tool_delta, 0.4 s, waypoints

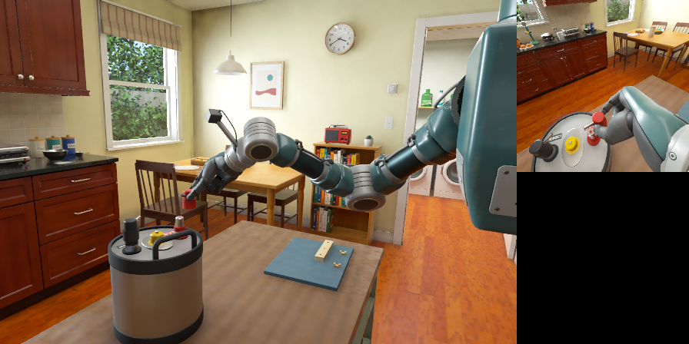R -153 201 750, -64 76 -14, -21 1 98, 10, tips 15 29 124, 15 63 126, 7 45 64, -10 42 56, -22 42 51. Base. Camera 1310, 0 19 98, 100 -2 0

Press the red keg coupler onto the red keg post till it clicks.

R512490524500501500490t501517495i503482494m500500500r500500501l501500500 B500500500
